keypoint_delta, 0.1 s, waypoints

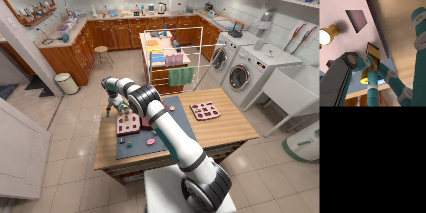R -313 723 599, -1 100 1, -43 -2 90, 9, tips 0 -12 146, 90 -29 145, 7 10 147, -7 10 146, -89 -29 145. Base. Camera 839, 0 76 66, 100 0 0

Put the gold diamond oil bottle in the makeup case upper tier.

R501504503495500503503501487t500516491i500500500m491487491r508489492l500500500 B500500500
